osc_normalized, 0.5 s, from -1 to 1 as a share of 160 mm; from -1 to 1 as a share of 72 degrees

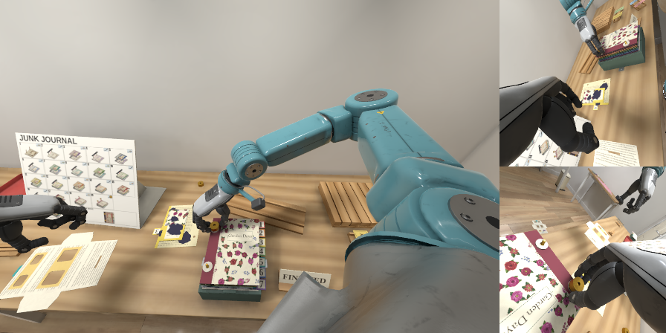R 401 -169 120, -1 -1 -100, 50 87 -1, 23, tips 13 24 125, 24 64 125, 6 62 125. L 548 102 202, 0 0 -100, -1 100 0, 20, tips 17 -22 106, 17 -71 108, 6 -43 74. Base. Head -43 40. Camera 136 -58 557, 56 -52 -64, -68 -73 0

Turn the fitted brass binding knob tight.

[0.003, -0.005, -0.003, 0.002, -0.001, 0.646, 0.43, 0.005, 0.011, 0.000, 0.001, 0.016, 0.001, 0.000, 0.024, 0.001, 0.000, 0.000, 0.000, 0.000, 0.000, 0.000, 0.58, 0.000, 0.000, 0.000, 0.000, 0.000, 0.000, 0.000, 0.000, 0.000, 0.000, 0.000, 0.000, 0.000, 0.000]
